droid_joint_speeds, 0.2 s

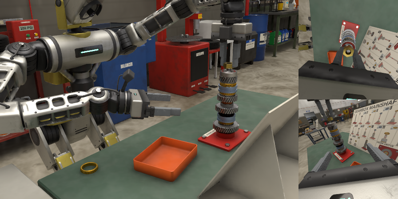R joints 64 46 -79 118 12 -19 -120, 488 8 933, 59 80 -15, 81 -59 0, 110. L joints 123 26 -119 58 -58 95 119, 549 220 1025, -1 -1 -100, 100 4 -1, 29. Torso joints 302. Base. Camera 991 -580 1217, -67 67 -33, 71 70 -4

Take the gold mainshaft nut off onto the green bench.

[-0.01, -0.03, 0.00, -0.02, -0.01, -0.01, 0.00, 0.00, 0.01, -0.02, 0.01, -0.04, 0.01, 0.03, -0.01, 0.82, 0.000, 0.000, 0.000, 0.00]
